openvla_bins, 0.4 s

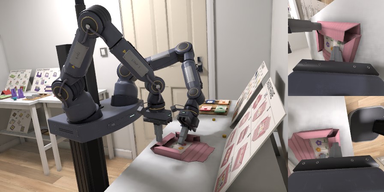R 62 173 890, 10 97 22, -79 -6 61, 0. L 155 189 906, -37 84 -39, 49 54 68, 0. Base. Camera 1216, -10 -97 -22

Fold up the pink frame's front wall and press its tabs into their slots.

120 124 133 117 132 116 79 129 128 128 128 128 128 0 128 128 128
